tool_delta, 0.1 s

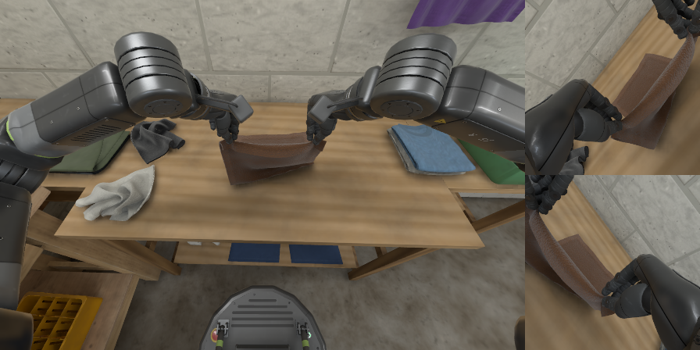R 120 305 331, 0 100 8, -37 -8 93, 0, tips 16 38 125, 23 52 126, 4 50 125, -13 47 122, -28 49 109. L -74 306 332, -1 100 8, -38 7 -92, 0, tips 16 -40 125, 22 -54 127, 3 -50 125, -12 -47 122, -28 -49 109. Base. Head 0 46. Camera 1272, 0 81 59, 100 0 0

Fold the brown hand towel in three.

R509478520509504500500t503532485i496482492m501491495r500500500l500501500 L510522521492504500500t503471485i498521491m502507496r500500500l500500500 B500500500 E499500
